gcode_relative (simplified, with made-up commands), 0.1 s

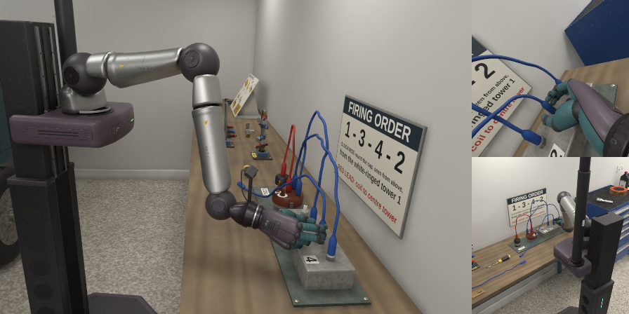R 703 -222 905, 86 45 -24, 46 -89 -2, 27, tips 15 27 124, 23 68 126, 6 69 126, -10 41 65, -21 39 58. Base. Camera 525 -989 1329, -3 95 -32, 100 5 5

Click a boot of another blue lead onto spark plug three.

G91 G1 X-12.0 Y-3.1 Z8.5 A-1.8 B0.2 C2.1 S28.7
